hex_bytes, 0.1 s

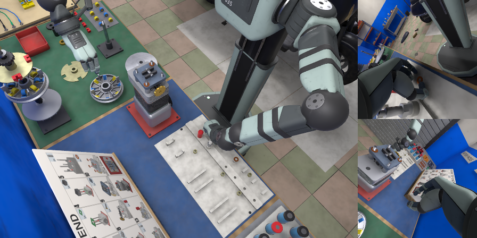R -227 585 490, 0 100 1, 60 0 -80, 11, tips 13 23 105, 13 56 106, 5 37 63, -8 33 56. L 162 883 417, 0 100 0, 28 0 -96, 16, tips 14 -19 90, 14 -59 90, 5 -37 62, -8 -34 56. Base. Camera 880, 3 88 48, 100 -4 0

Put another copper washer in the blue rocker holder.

800800800800800800DEE800800800800800800800800800800800800800800800800800800DD18007CE7FF8008277FF800800800800800800800800800
